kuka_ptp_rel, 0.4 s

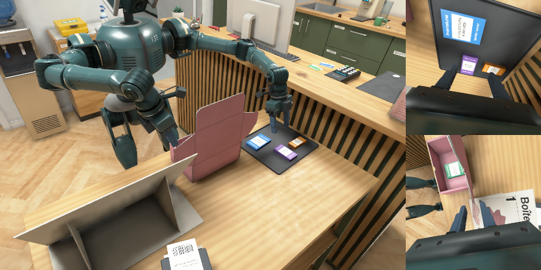R joints 107 27 -99 59 -60 86 -59, 589 -144 250, 1 35 -94, 100 0 1, 31. L joints 81 47 -78 72 -105 77 -152, 619 342 107, 30 1 -95, -6 100 -1, 70. Torso joints 400. Base. Camera 1109 -414 728, -63 47 -62, 58 81 2

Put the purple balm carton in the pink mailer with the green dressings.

R: PTP_REL {A1 -0.03, A2 -0.06, A3 0.00, A4 -0.10, A5 0.00, A6 0.02, A7 -0.04}
L: PTP_REL {A1 -0.85, A2 -3.75, A3 -0.21, A4 -7.20, A5 -0.48, A6 -3.05, A7 -3.31}
